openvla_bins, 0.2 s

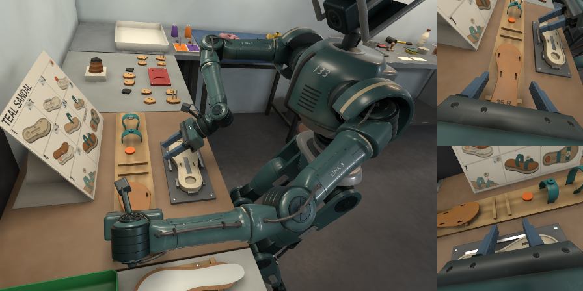R -166 15 875, -84 52 16, -24 -62 75, 51. L -196 166 654, -25 5 97, 97 -2 25, 86. Base. Camera 1443, 14 -79 -60

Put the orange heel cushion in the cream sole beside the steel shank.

96 115 132 128 130 128 115 128 128 128 128 128 128 199 128 128 128
